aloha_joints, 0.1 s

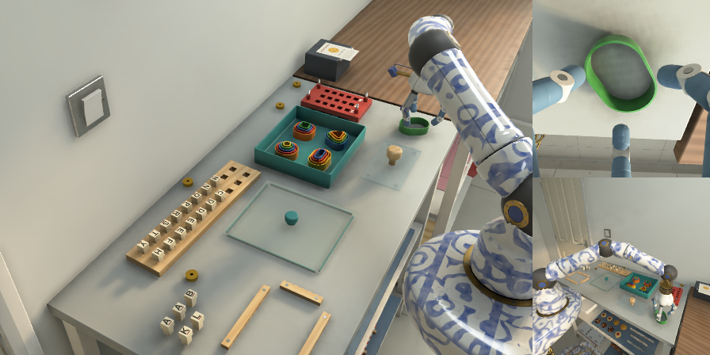R joints 32 66 -55 67 52 71 32, 374 -499 45, 0 0 -100, -44 -90 0, 70, tips 0 -43 147, 37 21 147, -37 21 146. Torso joints 560. Base. Camera 131 811 864, 37 -68 -64, -87 -49 2
[0.551, 1.147, -0.955, 1.166, 0.901, 1.245, 0.564, 0.49, 0.000, -0.043, 0.147, 0.037, 0.021, 0.147, -0.037, 0.021, 0.146, 0.560, 0.000, 0.000, 0.000]

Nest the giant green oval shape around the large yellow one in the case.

[0.547, 1.146, -0.954, 1.174, 0.903, 1.235, 0.558, 0.49, 0.000, -0.043, 0.147, 0.037, 0.022, 0.147, -0.038, 0.021, 0.146, 0.560, 0.000, 0.000, 0.000]
